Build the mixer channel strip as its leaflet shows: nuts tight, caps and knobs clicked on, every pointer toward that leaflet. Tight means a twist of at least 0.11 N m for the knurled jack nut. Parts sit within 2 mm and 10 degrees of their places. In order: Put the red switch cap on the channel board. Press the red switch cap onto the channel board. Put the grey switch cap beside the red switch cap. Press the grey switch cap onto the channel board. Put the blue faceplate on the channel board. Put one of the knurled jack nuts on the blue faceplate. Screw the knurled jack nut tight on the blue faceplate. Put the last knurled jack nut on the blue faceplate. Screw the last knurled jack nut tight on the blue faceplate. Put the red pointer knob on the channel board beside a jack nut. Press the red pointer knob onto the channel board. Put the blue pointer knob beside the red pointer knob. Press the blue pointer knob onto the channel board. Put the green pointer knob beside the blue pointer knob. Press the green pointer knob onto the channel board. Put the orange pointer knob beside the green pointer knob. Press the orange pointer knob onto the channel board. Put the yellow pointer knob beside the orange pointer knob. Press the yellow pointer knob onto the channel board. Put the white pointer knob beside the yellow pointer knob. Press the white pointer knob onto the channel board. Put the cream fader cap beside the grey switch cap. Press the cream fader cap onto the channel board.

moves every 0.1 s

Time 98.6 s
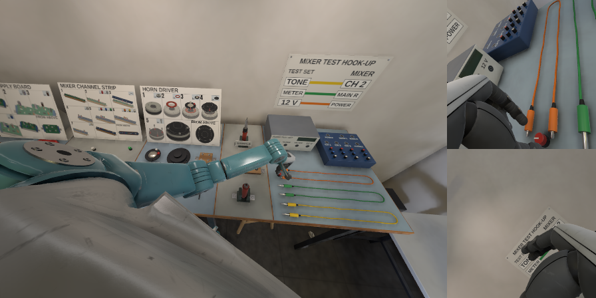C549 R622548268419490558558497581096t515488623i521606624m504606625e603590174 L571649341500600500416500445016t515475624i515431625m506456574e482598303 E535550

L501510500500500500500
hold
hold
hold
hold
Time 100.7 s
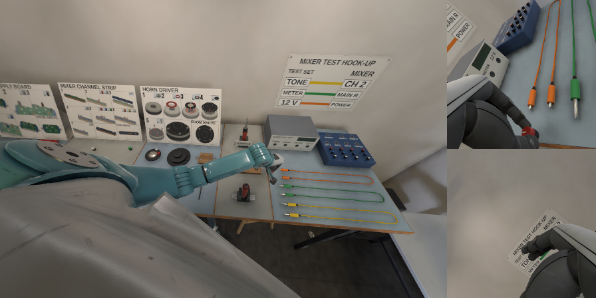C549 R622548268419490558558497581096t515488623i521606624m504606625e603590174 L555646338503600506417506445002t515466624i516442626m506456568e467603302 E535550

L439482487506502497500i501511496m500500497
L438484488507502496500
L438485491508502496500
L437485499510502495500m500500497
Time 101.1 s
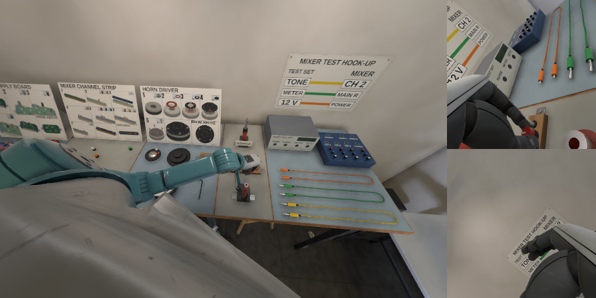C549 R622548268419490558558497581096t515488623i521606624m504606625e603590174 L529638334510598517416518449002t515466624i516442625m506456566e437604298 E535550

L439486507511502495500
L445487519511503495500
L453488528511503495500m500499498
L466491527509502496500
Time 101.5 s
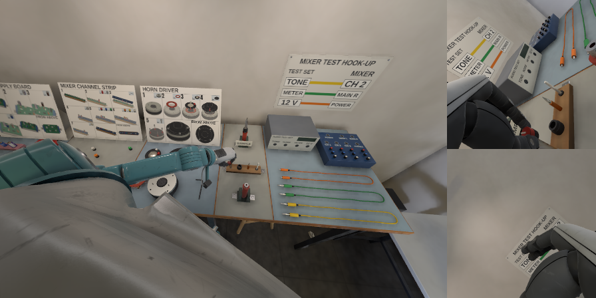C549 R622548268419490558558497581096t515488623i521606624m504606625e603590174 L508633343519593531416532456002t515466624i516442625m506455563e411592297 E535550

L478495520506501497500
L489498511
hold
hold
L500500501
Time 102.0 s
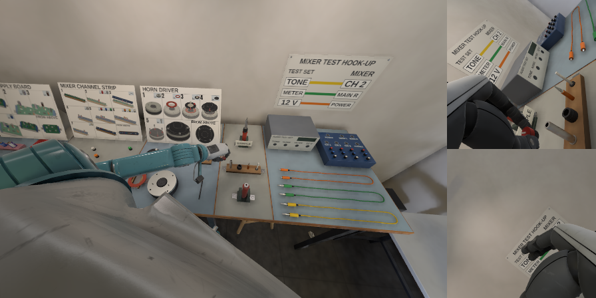C549 R622548268419490558558497581096t515488623i521606624m504606625e603590174 L504632348521591535416535458002t515466624i516442625m506455562e405587297 E535550

hold
B498503500
B494507500
B489512500
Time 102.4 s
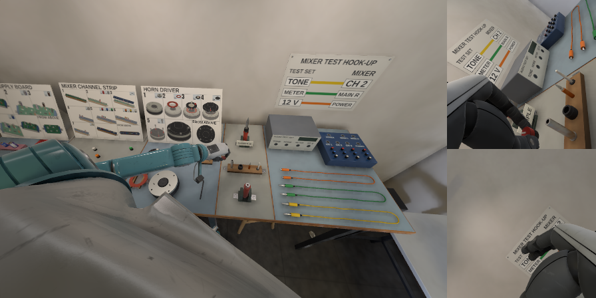C549 R622548268419490558558498581096t515488623i521606624m504606625e603590174 L503632348521592535416535458002t515466624i516442625m506455562e406587297 E535550

B485518500
B481523500
B477527501
B473531501
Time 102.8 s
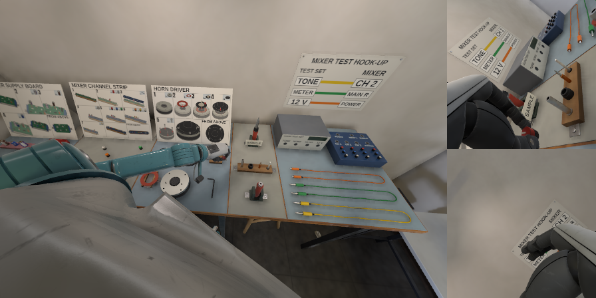C549 R622548268419490558558498581096t515488623i521606624m504606625e605590174 L504632348521592535416535458002t515466624i516442625m506455562e407587297 E535550

B470535500
B467539500
B464542501
B461545501
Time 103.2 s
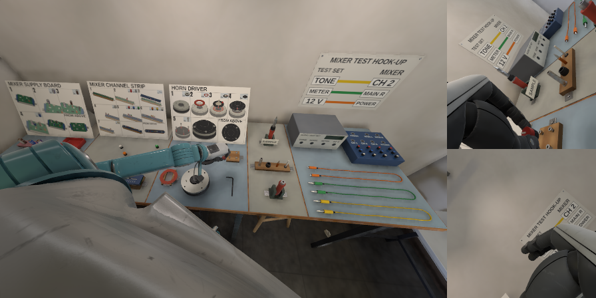C549 R622548268419490558558498581096t515488623i521606624m504606625e606590175 L504632348521592535416535458002t515466624i516442625m506455562e408587297 E535550

B458548500
B456550500
B455552501
B455554501
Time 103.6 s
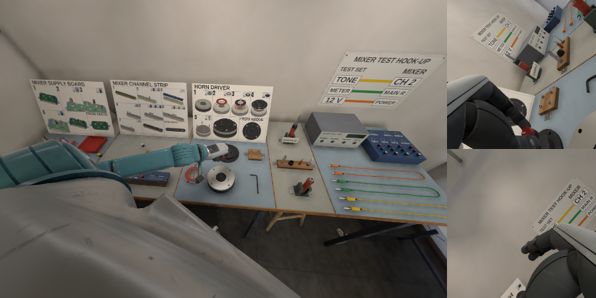C549 R622548268419490558558497581096t515488623i521606624m504606625e607590175 L504632348521591535416535458002t515466624i516442625m506455562e409587297 E535550

B454555501
B453555501
B453554501
B453554500
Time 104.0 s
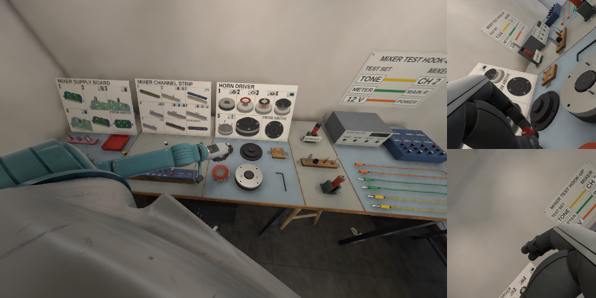C549 R622548268419490558558497581096t515488623i521606624m504606625e607590175 L504632348521591535416535458002t515466624i516442625m506455562e409587298 E535550

B454553500
B456552501
B458550501
B459547501
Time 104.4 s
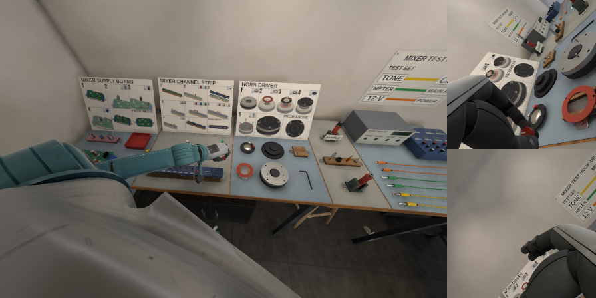C549 R622548268419490558558497581096t515488623i521606624m504606625e607590175 L504632348521591535416535458002t515466624i516442625m506455562e409587297 E535550

B462544500
B465541500
B467538501
B470534501
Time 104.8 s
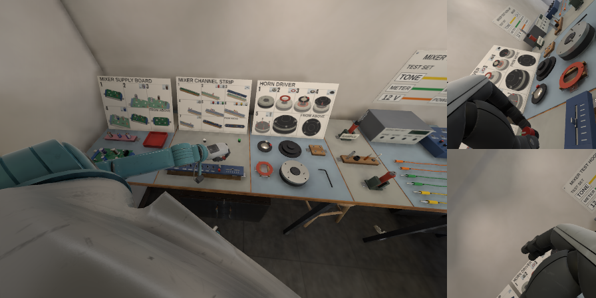C549 R622548268419490558558497581096t515488623i521606624m504606625e606590174 L504632348521591535416535458002t515466624i516442625m506455562e408587297 E535550

B474530500
B479526500
B483521500
B486516500
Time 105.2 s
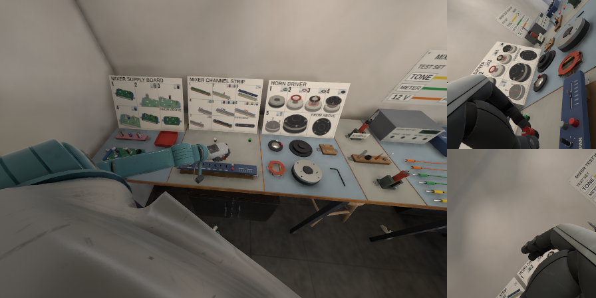C549 R622548268419490558558497581096t515488623i521606624m504606625e604590174 L504632348521591535416535458002t515466624i516442625m506455562e407587297 E535550

B490511500
B495506500
hold
hold
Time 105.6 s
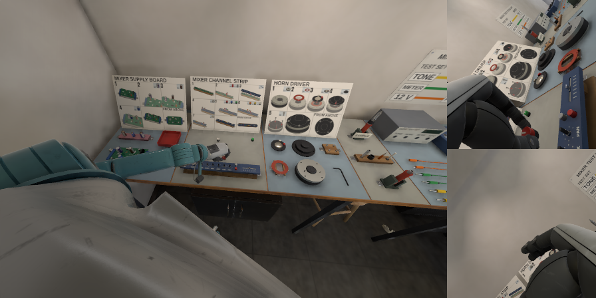C549 R622548268419490558558497581096t515488623i521606624m504606625e603590174 L504632348521591535416535458002t515466624i516442625m506455562e405587297 E535550

hold
hold
hold
hold
hold
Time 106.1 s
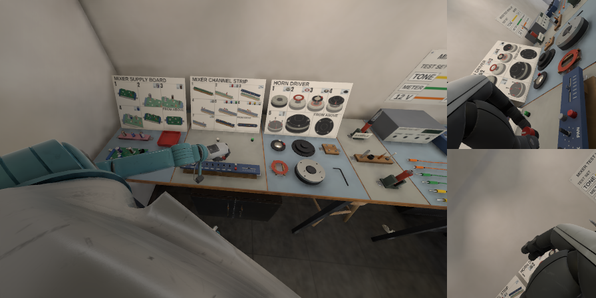C549 R622548268419490558558497581096t515488623i521606624m504606625e603590174 L504632348521591535416535458002t515466624i516442625m506455562e405587297 E535550

hold
L486498502495501504500
L471498504488502508500
L455501507481503511500
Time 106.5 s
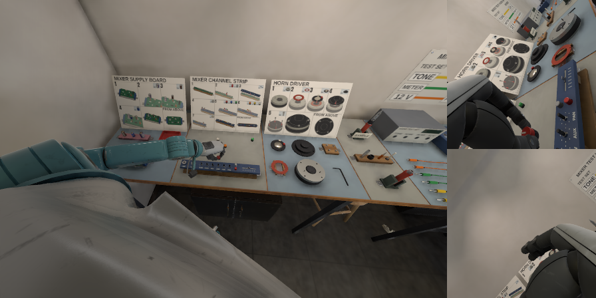C549 R622548268419490558558497581096t515488623i521606624m504606625e603590174 L495632348514596524413524456002t515466624i516442625m506455562e401579302 E535550

L446507508478503514500
L452513508481502512500
L467518506487501508500
L484517502493500504500
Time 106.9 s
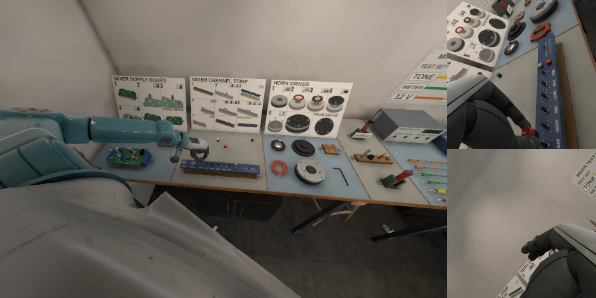C549 R622548268419490558558497581096t515488623i521606624m504606625e603590174 L477638351500600501410500456002t515466624i516442625m506455562e397557313 E535550

L494512500
L499507499
hold
hold
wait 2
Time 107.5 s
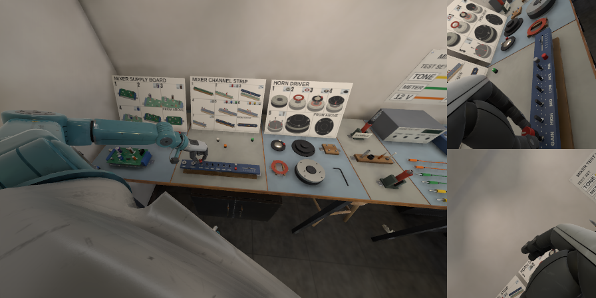C549 R622548268419490558558497581096t515488623i521606624m504606625e603590174 L477640350499600500410499456002t515466624i516442625m506455562e398559312 E535550

hold
L501499501
hold
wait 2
L500501500501503500500
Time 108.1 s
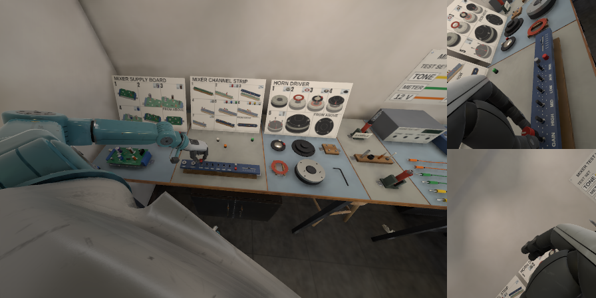C549 R622548268419490558558497581096t515488623i521606624m504606625e603590174 L477640351499600500410499456002t515466624i516442625m506455562e398559312 E535550

L500503500502506499500
L500503500
L500504499
L500504499
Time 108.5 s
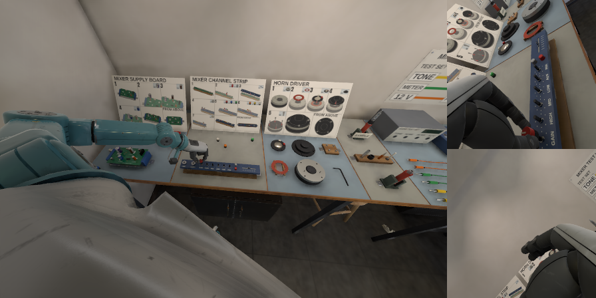C549 R622548268419490558558497581096t515488623i521606624m504606625e603590174 L477641351500600501408501461002t515466624i516442625m506455562e398560313 E535550

L500504500
hold
hold
hold
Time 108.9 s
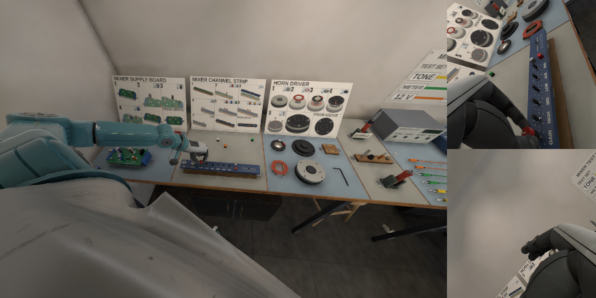C549 R622548268419490558558497581096t515488623i521606624m504606625e603590174 L477642351500600501408501460002t515466624i516442625m506455562e398560312 E535550

L500502500t502489497i502509497
L500505500
L500506500
L500504500
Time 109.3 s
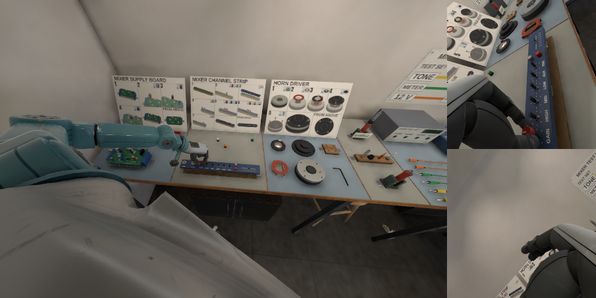C549 R622548268419490558558497581096t515488623i521606624m504606625e603590174 L477644351500600501408501460002t516466624i517442626m506455562e399562312 E535550

hold
hold
hold
Lt500494499i500505499
Lt501500500i500501500
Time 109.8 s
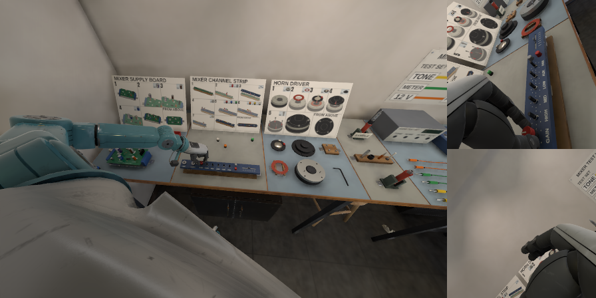C549 R622548268419490558558497581096t515488623i521606624m504606625e603590174 L477644351500600501408501460003t516466625i516441626m506455562e399562312 E535550

Lt500501500i500499500
Lt500502500i500499500
Lt500502500i500498500
Lt500502500i500497500
Lt500504500i500495500m500501504
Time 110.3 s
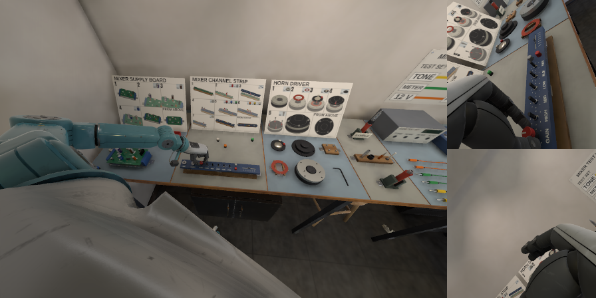C549 R622548268419490558558497581096t515488623i521606624m504606625e603590174 L477644351500600501408501460007t516469625i516439626m506455562e399562312 E535550

Lt499502500i499496500
Lm500501508
Lm500500505
Lm500500503
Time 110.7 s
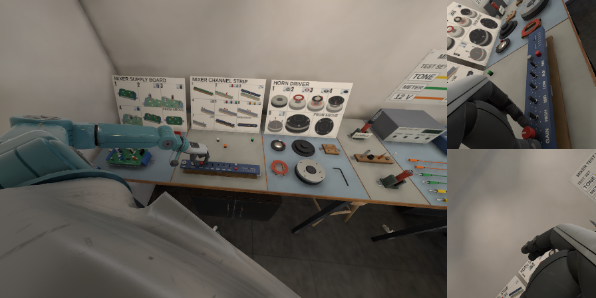C549 R622548268419490558558497581096t515488623i521606624m504606625e603590174 L477644351500600501408501460011t515472625i515435626m506456570e399562312 E535550

Lm500500502
L500496500m500500502
L500488500499500500500m500500502
L500486500m500500502
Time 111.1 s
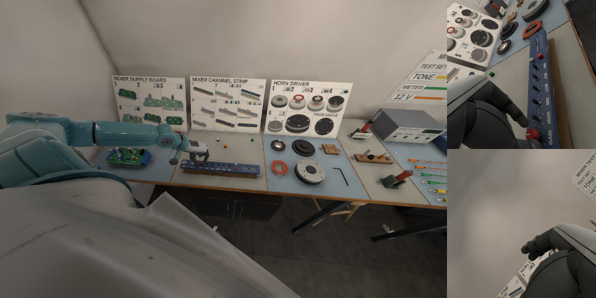C549 R622548268419490558558497581096t515488623i521606624m504606625e603590174 L477642351500600501408500460011t515472625i515435626m507456572e398560312 E535550

L500491501499500500500m500500502
Lm500500502
L500500500
hold
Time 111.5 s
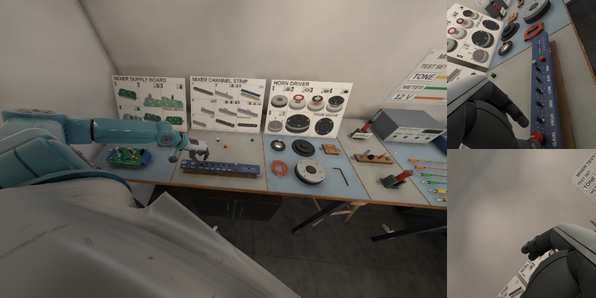C549 R622548268419490558558497581096t515488623i521606624m504606625e603590174 L477640351500600500408500460010t515472625i515435626m507456574e398558313 E535550

L502500501498500499500
L505497505493500497500
L508496507492500497500
L510499506
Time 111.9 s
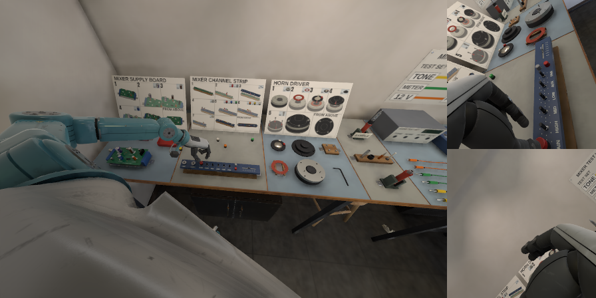C549 R622548268419490558558497581096t515488623i521606624m504606625e603590174 L480639352503600492408500460011t515472625i515435626m507456574e400560314 E535550

L509503503
L504506501
L500508500
L498511500
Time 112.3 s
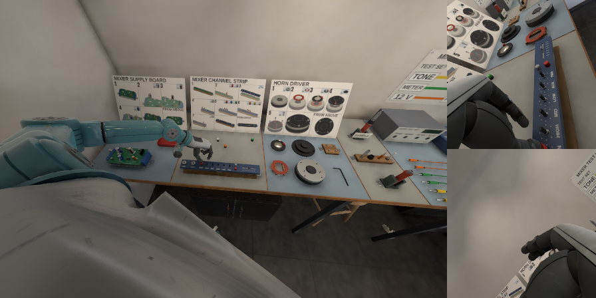C549 R622548268419490558558497581096t515488623i521606624m504606625e603590175 L481641353503600492408500460010t515471625i515435626m507456574e402564314 E535550

L498513500
L499515500
L498516499
Lt498499500
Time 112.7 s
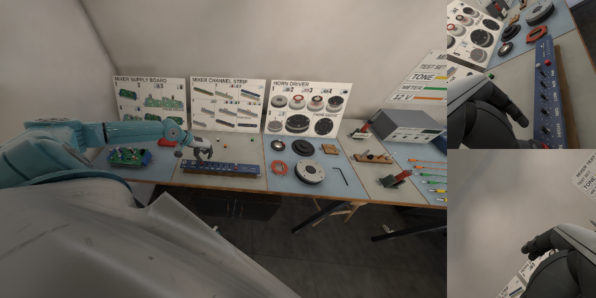C549 R622548268419490558558497581096t515488623i521606624m504606625e603590175 L482641354503600492408500460012t517473625i515435626m507456574e402565315 E535550

hold
Lt497499500
hold
L499508498
L500495498t496499500
L501489499
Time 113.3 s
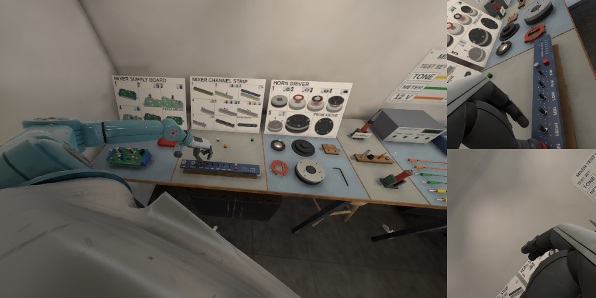C549 R622548268419490558558498581096t515488623i521606624m504606625e603590174 L481641353502600491408498461010t514471624i515435626m507456574e402564314 E535550

L501490500t499500500
L500496499t502500500
hold
hold
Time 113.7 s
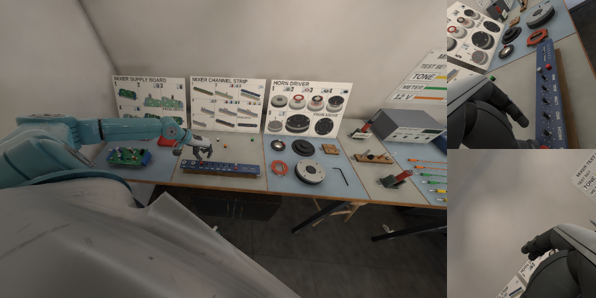C549 R622548268419490558558497581096t515488623i521606624m504606625e603590175 L481638353503600492408499460010t515471624i515435626m507456574e401562314 E535550

L500489500
L500476500502500499500t500501500
L500461500505500499500
L500451499509500499500
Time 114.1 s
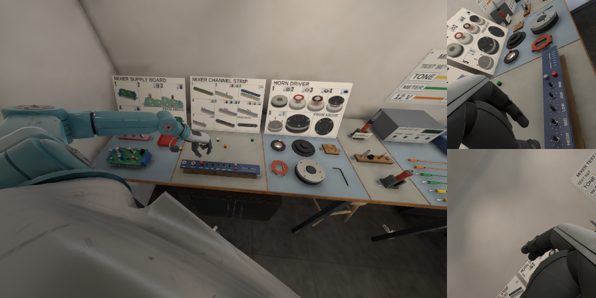C549 R622548268419490558558497581096t515488623i521606624m504606625e603590174 L481629353504600495408502460011t515472624i515435626m507456574e399555315 E535550

L499446498514500498500
L500449496518500498500
L501460495516500498500
L501473497513500497500
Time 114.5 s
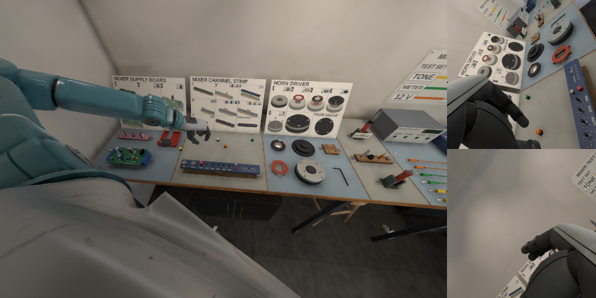C549 R622548268419490558558497581096t515488623i521606624m504606625e603590175 L481608353506598518408513462011t515472624i515435626m507456574e396530314 E535550

L500486499
hold
L500500500500500500500
hold
hold
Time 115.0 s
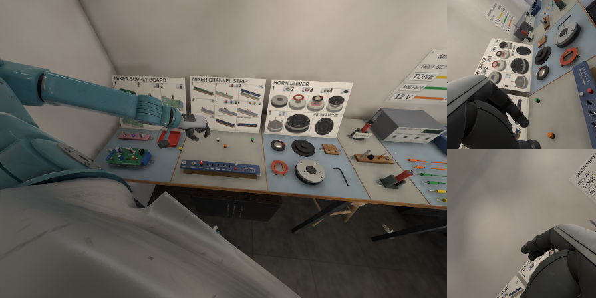C549 R622548268419490558558497581096t515488623i521606624m504606625e603590174 L482604353508597524409517463011t515472624i515435626m507456574e395527312 E535550

hold
L500500502
L502500504501500500500
L504499508502500500500
L506498512503500499500
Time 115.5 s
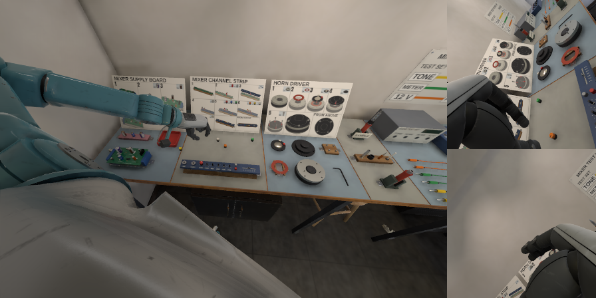C549 R622548268419490558558497581096t515488623i521606624m504606625e603590174 L482604354508596525409517463011t515472624i515435626m507456574e395529313 E535550

L508497516504500499500
L509496519505499498500
L508495524505498498500
L507494527505498498500
